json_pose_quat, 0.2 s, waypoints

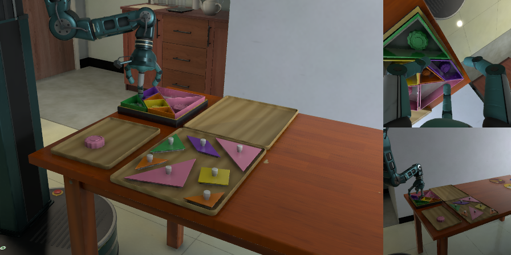R 359 122 80, -15 34 -93, -19 91 37, 78, tips 0 -47 152, 41 24 152, -41 24 153. Base. Camera 828 -1194 530, -19 90 -40, 97 23 4
{"arm": {"position": [0.359, 0.122, 0.080], "rotation": [0.056, 0.109, -0.976, -0.182], "gripper": 0.078, "thumb": [0.000, -0.047, 0.152], "index": [0.041, 0.024, 0.152], "middle": [-0.041, 0.024, 0.153]}, "base": [0.000, 0.000, 0.000]}

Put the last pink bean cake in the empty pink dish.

{"arm": {"position": [0.353, 0.061, 0.079], "rotation": [0.089, 0.143, -0.974, -0.154]}}
